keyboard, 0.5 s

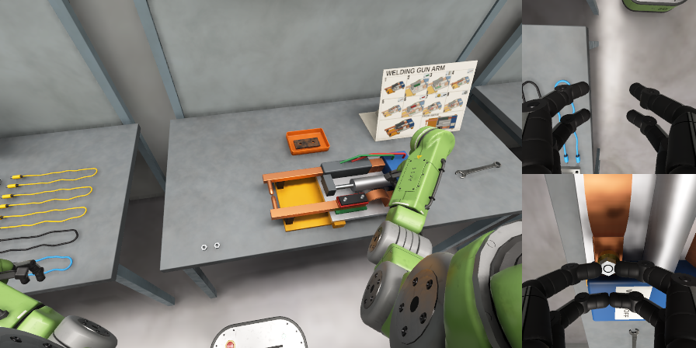R 482 719 442, 17 99 3, -18 0 98, 12, tips 18 -14 130, 18 13 131, -18 7 128, -18 -7 128. L -566 654 115, 0 100 0, 16 0 -99, 45, tips 19 31 146, 18 -31 146, -18 -31 147, -18 31 146. Base. Head -9 54. Camera 819, 0 81 58, 100 0 0

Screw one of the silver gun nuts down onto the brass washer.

R> a5 s15 e51 x12 thumb 0 -3 2 index 0 6 4
